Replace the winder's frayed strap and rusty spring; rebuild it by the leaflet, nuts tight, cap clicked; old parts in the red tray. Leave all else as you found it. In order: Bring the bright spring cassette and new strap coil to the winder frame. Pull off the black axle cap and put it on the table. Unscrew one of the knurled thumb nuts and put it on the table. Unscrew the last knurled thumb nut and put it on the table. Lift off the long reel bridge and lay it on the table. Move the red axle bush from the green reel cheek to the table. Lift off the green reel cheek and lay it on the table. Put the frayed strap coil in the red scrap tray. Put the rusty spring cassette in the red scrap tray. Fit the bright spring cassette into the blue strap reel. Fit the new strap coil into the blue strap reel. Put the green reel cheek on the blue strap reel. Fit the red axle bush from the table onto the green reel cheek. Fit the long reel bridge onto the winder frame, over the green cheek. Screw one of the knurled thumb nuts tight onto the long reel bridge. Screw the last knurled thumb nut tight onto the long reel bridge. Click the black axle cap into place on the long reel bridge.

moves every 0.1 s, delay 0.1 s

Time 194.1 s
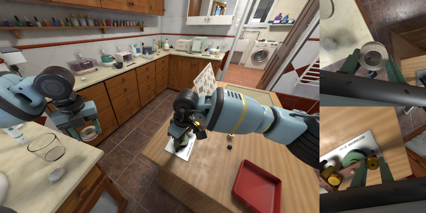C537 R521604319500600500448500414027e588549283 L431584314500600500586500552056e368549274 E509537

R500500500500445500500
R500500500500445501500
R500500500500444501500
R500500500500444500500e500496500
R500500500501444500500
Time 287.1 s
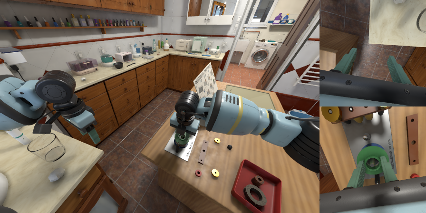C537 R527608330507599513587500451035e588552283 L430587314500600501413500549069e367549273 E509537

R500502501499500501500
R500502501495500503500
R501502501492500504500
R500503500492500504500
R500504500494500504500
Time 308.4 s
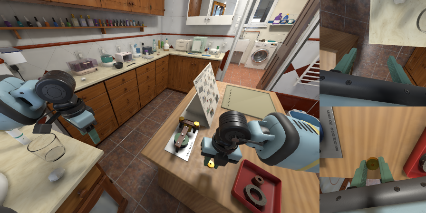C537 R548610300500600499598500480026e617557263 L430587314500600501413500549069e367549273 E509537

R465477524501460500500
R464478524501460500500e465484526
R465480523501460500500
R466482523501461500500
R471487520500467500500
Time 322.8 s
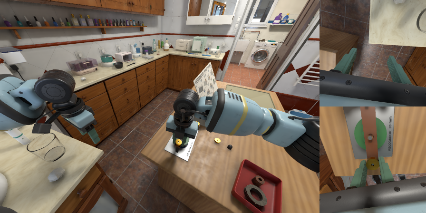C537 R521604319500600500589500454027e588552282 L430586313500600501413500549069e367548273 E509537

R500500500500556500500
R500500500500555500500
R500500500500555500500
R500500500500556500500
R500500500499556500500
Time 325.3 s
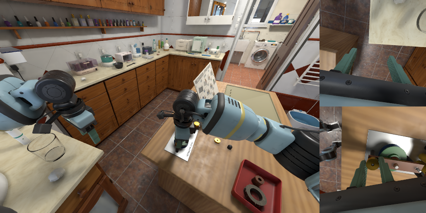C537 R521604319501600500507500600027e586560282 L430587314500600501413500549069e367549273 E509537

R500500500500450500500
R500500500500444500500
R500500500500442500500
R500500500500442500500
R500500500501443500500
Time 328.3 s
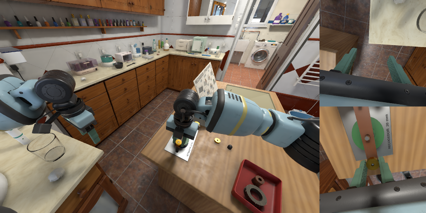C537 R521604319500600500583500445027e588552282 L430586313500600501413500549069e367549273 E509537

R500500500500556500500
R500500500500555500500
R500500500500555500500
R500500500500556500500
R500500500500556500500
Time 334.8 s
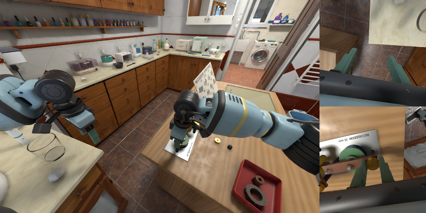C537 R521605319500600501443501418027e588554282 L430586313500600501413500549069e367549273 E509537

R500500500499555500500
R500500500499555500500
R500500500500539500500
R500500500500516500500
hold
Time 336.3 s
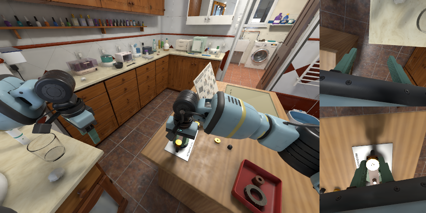C537 R521605319501600501408500540027e587557282 L430586313500600501413500549069e368549273 E509537

R500500500500517500500
R500500500500513500500
R500500500500509500500
R500500500500507500500
R500500500500500500500
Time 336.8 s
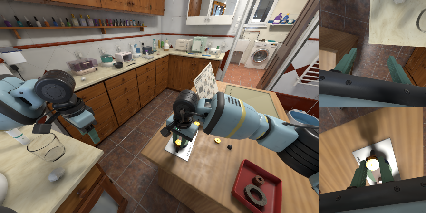C537 R521605319501600501422500562027e587558282 L430586313500600501413500549069e367549273 E509537

hold
hold
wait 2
R500500500500499500512
hold
hold
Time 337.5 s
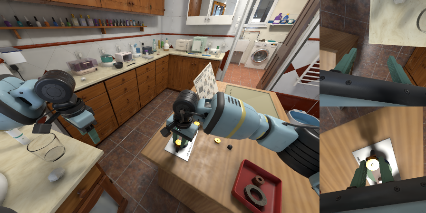C537 R521605319501600501420500561031e587558282 L430586313500600501413500549069e367549273 E509537

hold
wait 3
R500493500
R501482500500500500504
R505480501500495500500
R511486503500488500500
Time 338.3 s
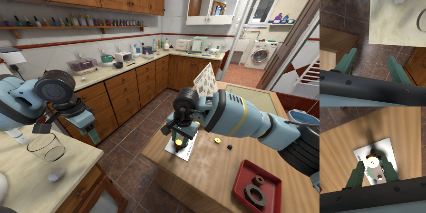C537 R521601319501600501420500560040e587556282 L430586313500600501413500549069e367549273 E509537

R521493506500478500500
R530500508500468500500
R534504509500462500500
R536506509499461500500
R536507509500461500500
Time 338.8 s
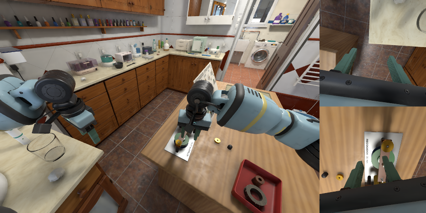C537 R533598322501600501401500517043e595553279 L430586313500600501413500549069e367549273 E509537

R535508509500460500500
R535510509500460500500
R535512509500460500500
R534513509500460500500
R534512509500461500500
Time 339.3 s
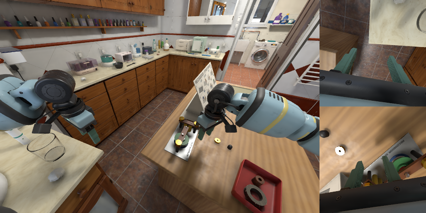C537 R553603327500600500417500444043e606555273 L430586313500600501413500549069e367549273 E509537

R535512509501461500500
R534513509501461500500
R529511508500466500500
R522508506500474500500
R513505503500484500500
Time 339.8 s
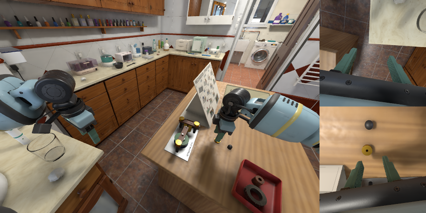C537 R571610332500600500474500403043e612556268 L430586313500600501413500549069e367549273 E509537

R505502501
R501500501501499500500
hold
R499500500500500500500
R499507500
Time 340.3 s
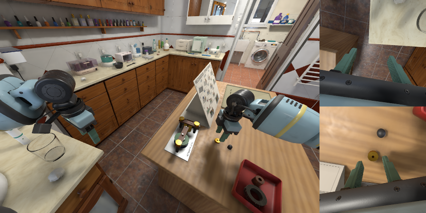C537 R575611333500600501488501401043e614557267 L430586313500600501413500549069e368549273 E509537

R500518500
R501523500
R501521500e499505500
R500514500
hold
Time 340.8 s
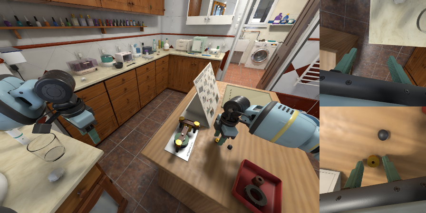C537 R575619333500600500488500401043e613560267 L430586313500600501413500549069e367549273 E509537

R500501499
R500500500500500500478
hold
R500500500
hold
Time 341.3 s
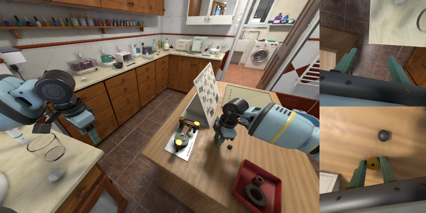C537 R575621333500600500488500401027e613560267 L430586313500600501413500549069e367549273 E509537

hold
hold
R498489500500500500490
R496478501500497500500
R491475502500484500500
R485477503500470500500
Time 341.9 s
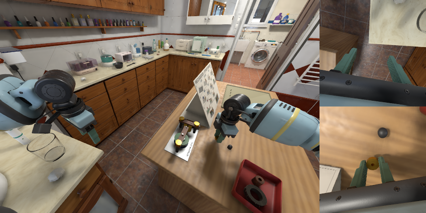C537 R574615333500600500494500400027e613558267 L430586313500600501413500549069e367549273 E509537

R481479504500464500500
R480479505500462500500
R479480505500462500500
R479481504500463500500
R477484504500463500500
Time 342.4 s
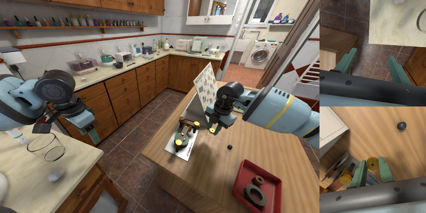C537 R563603335500600500559500419027e607553272 L430586313500600501413500549069e367549273 E509537

R476486505500462500500
R475490506500462500500
R474492506501463500500
R473494506501463500500
R472494506500462500500
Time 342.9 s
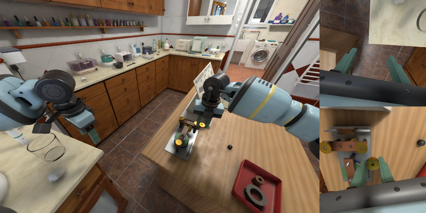C537 R549597338500600500598500479027e598549278 L430586313500600501413500549069e368549273 E509537

R472495506500462500500
R473495506501464500500
R478498504501469500500
R484501503501476500500
R491508502500487500500
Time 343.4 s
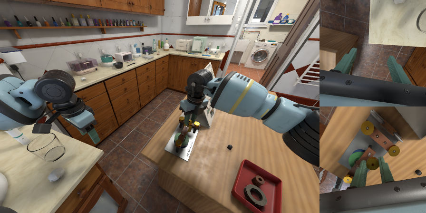C537 R535595341500600500590500543027e586547283 L431586313500600501413500549069e368549273 E509537

R496513501500496500500
R498510501
hold
R500500499500500500500
hold
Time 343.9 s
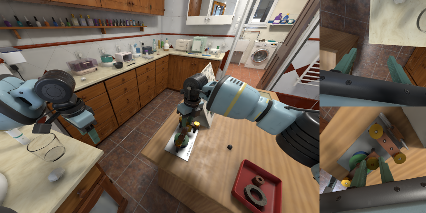C537 R533599342500600501587500550027e583549284 L430586313500600501413500549069e367549273 E509537

R501501500
R501503500
R501504500
R501505500
R501505500
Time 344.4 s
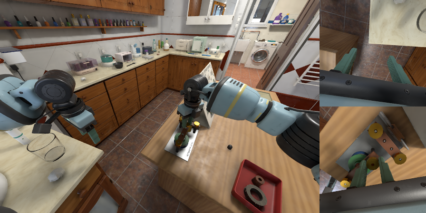C537 R534600342500600501587500550027e584550284 L430586313500600501413500549069e367549273 E509537

R500504500
R500504500
R500505500
R500505500
R500504500
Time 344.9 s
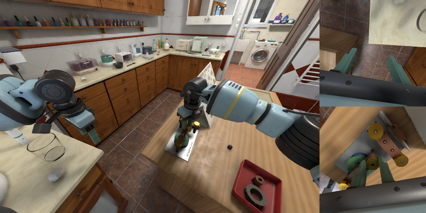C537 R534603342500600501587500550027e584551284 L430586313500600501413500549069e368549273 E509537

R500504500
R501504500
R500500500
hold
hold
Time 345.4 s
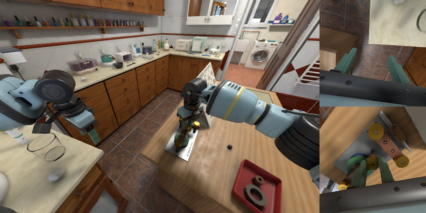C537 R534603342500600501587500550027e584551284 L430586313500600501413500549069e367549273 E509537

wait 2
R500500500500519500500
R500501500500540500500
R500501500500551500500
R500501500500555500500
R500501500499557500500
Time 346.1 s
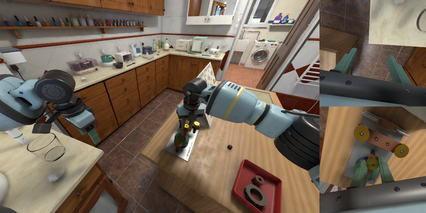C537 R534603342500600501600500502027e583552284 L430586313500600501413500549069e368549273 E509537

R501501500499558500500
R501501500500559500500
R501501500500558500500
R501501500500558500500
R501501500499559500500
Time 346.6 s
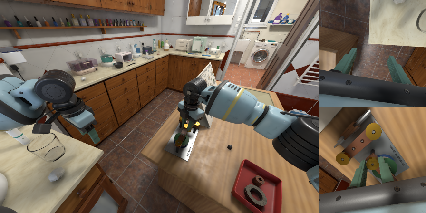C537 R534603342500600500547500412027e583553284 L431586313500600501413500549069e368549273 E509537

R501501500499558500500
R501501500500558500500
R501501500499558500500
R501501499499558500500
R501501499499558500500
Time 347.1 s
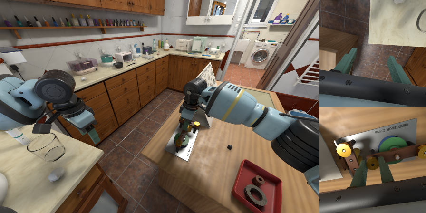C537 R534604342500600500441500419026e583555284 L431586313500600501413500549069e368549273 E509537

R501501499499558500500
R500501499499559500500
R500501499499559500500
R500501499499558500500
R500501499499558500500
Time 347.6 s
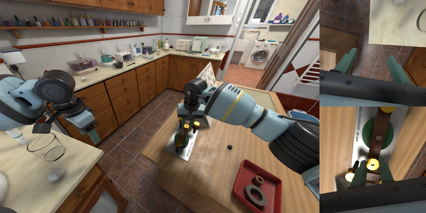C537 R534604342500600500402500518026e583557284 L430586313500600501413500549069e368549273 E509537

R500501499499558500500
R500501499499558500500
R500501499499558500500
R500501499499558500500
R500501499499558500500
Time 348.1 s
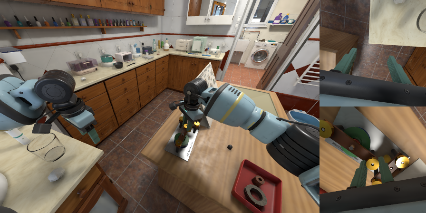C537 R534604342500600501472499596026e583559283 L430586313500600501413500549069e368549273 E509537

R500501499499554500500
R500501499499533500500
R500501500499511500500
hold
hold
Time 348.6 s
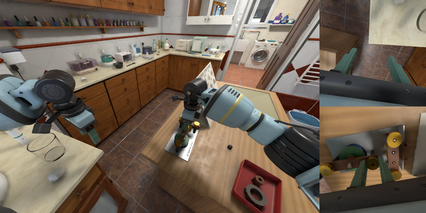C537 R534604342500600501544499590026e582561283 L430586313500600501413500549069e368549273 E509537

R500501500500480500510
R500501500500460500500
R500500500500449500500
R500499500500444500500
R500499500500442500500
